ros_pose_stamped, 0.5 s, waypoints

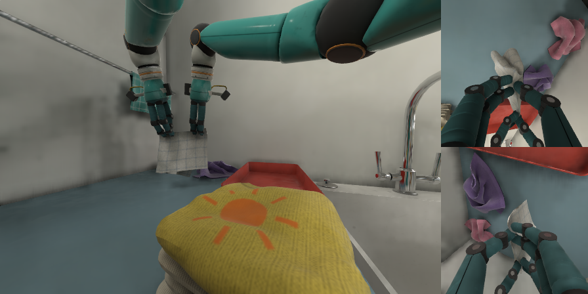R 663 42 186, 36 11 -93, -93 10 -35, 0, tips 0 -7 144, 12 2 146, -12 1 147. L 664 135 184, 33 -17 -93, 94 -7 34, 0, tips 0 7 146, 12 -11 146, -12 -7 147. Base. Head -3 3. Camera 194 -4 157, 100 -5 -5, -5 -100 0
right_pose: {position: {x: 0.6625, y: 0.0417, z: 0.1858}, orientation: {x: -0.664, y: 0.722, z: -0.084, w: 0.174}}
right_gripper: {position: 0.0000}
right_thumb: {thumb_x: 0.0000, thumb_y: -0.0071, thumb_z: 0.1443}
right_index: {index_x: 0.0115, index_y: 0.0020, index_z: 0.1457}
right_middle: {middle_x: -0.0115, middle_y: 0.0006, middle_z: 0.1469}
left_pose: {position: {x: 0.6639, y: 0.1351, z: 0.1836}, orientation: {x: 0.730, y: 0.657, z: 0.064, w: 0.177}}
left_gripper: {position: 0.0000}
left_thumb: {thumb_x: 0.0000, thumb_y: 0.0068, thumb_z: 0.1460}
left_index: {index_x: 0.0115, index_y: -0.0107, index_z: 0.1458}
left_middle: {middle_x: -0.0115, middle_y: -0.0069, middle_z: 0.1473}
base: {forward: 0.0000, left: 0.0000, turn_left: 0.000}
head: {pan: -0.051, tilt: 0.050}

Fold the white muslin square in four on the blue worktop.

right_pose: {position: {x: 0.6697, y: 0.0572, z: 0.1472}, orientation: {x: -0.639, y: 0.740, z: -0.103, w: 0.184}}
right_thumb: {thumb_x: 0.0000, thumb_y: 0.0199, thumb_z: 0.1270}
right_index: {index_x: 0.0115, index_y: -0.0181, index_z: 0.1338}
right_middle: {middle_x: -0.0115, middle_y: -0.0230, middle_z: 0.1325}
left_pose: {position: {x: 0.6752, y: 0.1526, z: 0.1457}, orientation: {x: 0.744, y: 0.635, z: 0.073, w: 0.194}}
left_thumb: {thumb_x: 0.0000, thumb_y: -0.0243, thumb_z: 0.1254}
left_index: {index_x: 0.0115, index_y: 0.0114, index_z: 0.1345}
left_middle: {middle_x: -0.0115, middle_y: 0.0181, middle_z: 0.1334}
base: {forward: 0.0000, left: -0.0001, turn_left: 0.000}
head: {pan: -0.049, tilt: 0.051}
